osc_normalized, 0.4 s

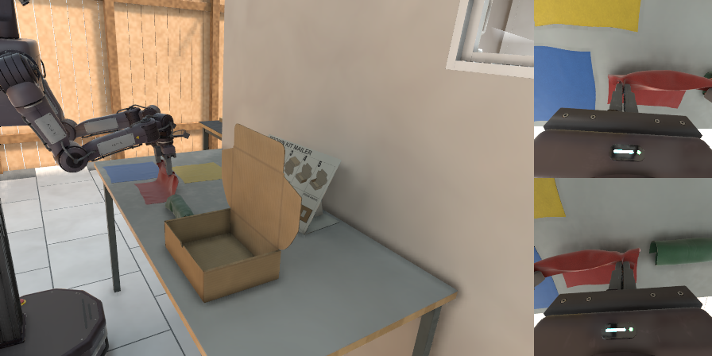R 553 -90 921, 10 1 -100, 0 -100 -1, 2. L 548 78 921, 10 0 -99, 0 -100 0, 3. Base. Camera 176 -1575 1461, 46 82 -34, 88 -47 6

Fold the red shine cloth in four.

[-0.164, 0.030, -0.077, -0.013, 0.002, -0.001, 0.98, -0.135, 0.042, -0.073, 0.000, 0.014, 0.000, 0.90, 0.000, 0.000, 0.000]
